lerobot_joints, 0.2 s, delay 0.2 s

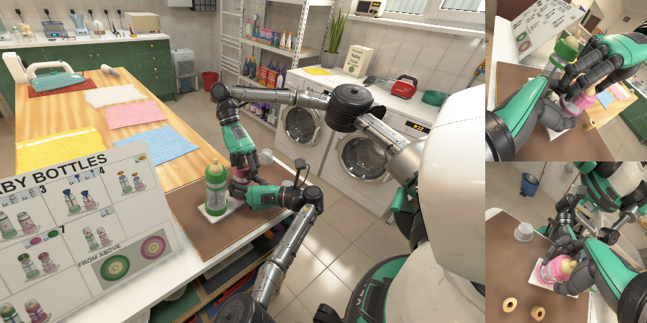R joints 110 32 -105 64 132 -111 -129, 504 -195 990, 0 1 -100, -96 29 0, 67, tips 15 5 124, 23 87 125, 6 88 125, -10 40 66, -22 39 59. L joints 53 -16 -81 80 -33 -104 161, 497 -194 940, 86 -39 -34, -42 -91 0, 52, tips 16 -15 124, 23 -82 125, 6 -82 125, -10 -43 56, -22 -42 51. Torso joints 230. Base. Camera 198 234 1420, 46 -64 -61, -78 -62 6
{"right_j1.pos": 110.4, "right_j2.pos": 32.2, "right_j3.pos": -104.9, "right_j4.pos": 63.8, "right_j5.pos": 131.5, "right_j6.pos": -111.4, "right_j7.pos": -128.6, "right_grip.pos": 70, "right_thumb_x.pos": 14.7, "right_thumb_y.pos": 5.4, "right_thumb_z.pos": 124.2, "right_index_x.pos": 23.2, "right_index_y.pos": 87.2, "right_index_z.pos": 125.1, "right_middle_x.pos": 6.3, "right_middle_y.pos": 87.9, "right_middle_z.pos": 125.3, "right_ring_x.pos": -9.8, "right_ring_y.pos": 40.1, "right_ring_z.pos": 65.8, "right_little_x.pos": -21.5, "right_little_y.pos": 38.9, "right_little_z.pos": 59.4, "left_j1.pos": 53.2, "left_j2.pos": -15.5, "left_j3.pos": -81.0, "left_j4.pos": 79.9, "left_j5.pos": -33.1, "left_j6.pos": -103.7, "left_j7.pos": 161.3, "left_grip.pos": 54, "left_thumb_x.pos": 15.8, "left_thumb_y.pos": -15.4, "left_thumb_z.pos": 124.5, "left_index_x.pos": 23.5, "left_index_y.pos": -82.1, "left_index_z.pos": 125.2, "left_middle_x.pos": 6.2, "left_middle_y.pos": -81.8, "left_middle_z.pos": 125.1, "left_ring_x.pos": -10.5, "left_ring_y.pos": -42.8, "left_ring_z.pos": 55.8, "left_little_x.pos": -22.0, "left_little_y.pos": -41.6, "left_little_z.pos": 50.6, "t1.pos": 229.8, "forward.pos": 0.0, "left.pos": 0.0, "turn_left.pos": 0.0}

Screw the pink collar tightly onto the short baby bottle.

{"right_j1.pos": 110.3, "right_j2.pos": 32.0, "right_j3.pos": -104.9, "right_j4.pos": 63.7, "right_j5.pos": 131.4, "right_j6.pos": -111.6, "right_j7.pos": -128.7, "right_grip.pos": 53, "right_thumb_x.pos": 14.8, "right_thumb_y.pos": 13.6, "right_thumb_z.pos": 124.3, "right_index_x.pos": 23.9, "right_index_y.pos": 77.4, "right_index_z.pos": 125.1, "right_middle_x.pos": 6.3, "right_middle_y.pos": 79.4, "right_middle_z.pos": 125.3, "right_ring_x.pos": -9.8, "right_ring_y.pos": 40.1, "right_ring_z.pos": 65.7, "right_little_x.pos": -21.0, "right_little_y.pos": 39.2, "right_little_z.pos": 59.5, "left_j1.pos": 53.2, "left_j2.pos": -15.6, "left_j3.pos": -81.0, "left_j4.pos": 79.8, "left_j5.pos": -33.1, "left_j6.pos": -103.6, "left_j7.pos": 161.4, "left_grip.pos": 39, "left_thumb_x.pos": 17.7, "left_thumb_y.pos": -38.8, "left_thumb_z.pos": 119.9, "left_index_x.pos": 22.5, "left_index_y.pos": -70.0, "left_index_z.pos": 124.3, "left_middle_x.pos": 6.0, "left_middle_y.pos": -69.6, "left_middle_z.pos": 122.8, "left_ring_x.pos": -10.7, "left_ring_y.pos": -43.0, "left_ring_z.pos": 55.8, "left_little_x.pos": -21.6, "left_little_y.pos": -41.6, "left_little_z.pos": 50.5, "t1.pos": 229.8, "forward.pos": 0.0, "left.pos": 0.1, "turn_left.pos": 0.0}
